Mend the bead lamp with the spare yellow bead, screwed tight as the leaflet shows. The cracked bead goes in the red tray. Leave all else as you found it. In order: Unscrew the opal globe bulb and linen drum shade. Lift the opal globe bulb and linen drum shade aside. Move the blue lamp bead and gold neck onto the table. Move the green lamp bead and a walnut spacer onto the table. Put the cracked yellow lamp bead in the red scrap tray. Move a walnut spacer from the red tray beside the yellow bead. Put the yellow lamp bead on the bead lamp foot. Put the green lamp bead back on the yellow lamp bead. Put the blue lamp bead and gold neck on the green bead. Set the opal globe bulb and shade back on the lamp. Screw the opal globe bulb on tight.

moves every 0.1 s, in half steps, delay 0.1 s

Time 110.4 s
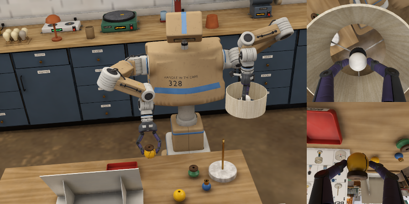C530 R478795632501582443600499501051t500466646i500534646e438703659 L604749671500600500539500592041t500529646i500472647e650672702

R414524509500538500500
R408524507500536500500
R404528507500532502500e445522525
R402534507500524502500e426530540
R412536507500516500500e409546557
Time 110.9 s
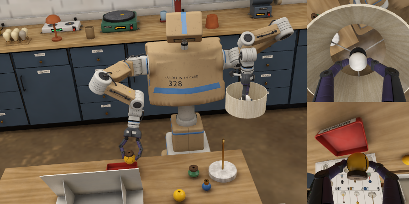C530 R452803634482583447595500469051t500466646i500534646e426709663 L604749671500600500539500592041t500529646i500472647e650672702

R440538507e427554552
R474532505498502500500e464548530 Le496496496
R494518502e485528513
Re498508504
hold
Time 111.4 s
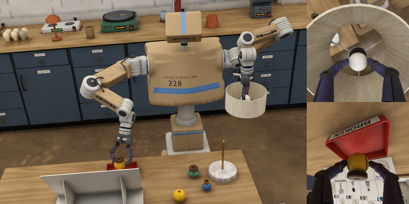C530 R441812634479583448593500463051t500466646i500534646e412720674 L604749671500600500539500592041t500529646i500472647e650671702

hold
hold
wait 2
R502496502
hold
Lt500482495i500526491
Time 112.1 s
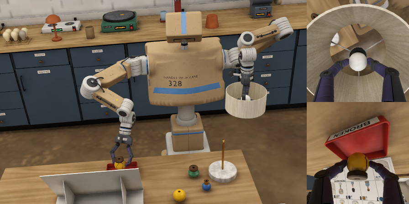C530 R441812634480583447593500463051t500466646i500534646e411721674 L604749671500600500539500592041t500529646i500472647e650672702

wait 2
R504510506e502516500
R507526510e502534502
R506536508e500538504
R504538506e502532504
R502528504500500500500
